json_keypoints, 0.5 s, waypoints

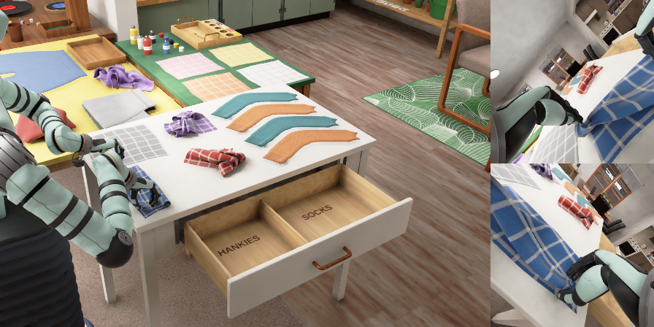R 415 -94 866, 0 -1 -100, 100 3 0, 28, tips 12 19 105, 18 59 106, 4 60 105. L 409 97 917, 42 0 -91, -91 -2 -42, 0, tips 9 -39 104, 17 -36 103, 6 -45 107. Base. Camera -6 -1325 1853, 44 71 -55, 85 -52 2
{"right": {"points": [415.5, -92.8, 986.4, 391.3, -94.3, 866.4, 439.1, -93.0, 866.3], "thumb": [12.4, 19.2, 104.7], "index": [17.5, 59.5, 105.5], "middle": [3.6, 59.8, 105.5]}, "left": {"points": [358.8, 96.0, 1026.0, 400.3, 96.3, 913.0, 418.4, 96.7, 921.4], "thumb": [9.4, -39.2, 104.4], "index": [17.5, -36.1, 103.3], "middle": [5.7, -45.2, 106.9]}, "base": [0.0, 0.0, 0.000]}

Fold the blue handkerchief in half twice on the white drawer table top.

{"right": {"points": [415.5, -92.8, 986.4, 401.7, -94.0, 866.4, 428.7, -93.2, 866.4], "thumb": [12.5, 29.7, 104.8], "index": [17.6, 47.7, 105.6], "middle": [3.6, 48.4, 105.6]}, "left": {"points": [359.0, 96.0, 1026.0, 400.5, 96.4, 912.9, 418.6, 96.8, 921.4], "thumb": [17.6, -73.0, 85.8], "index": [14.6, -19.7, 93.7], "middle": [3.9, -30.8, 99.3]}, "base": [0.0, 0.1, 0.000]}
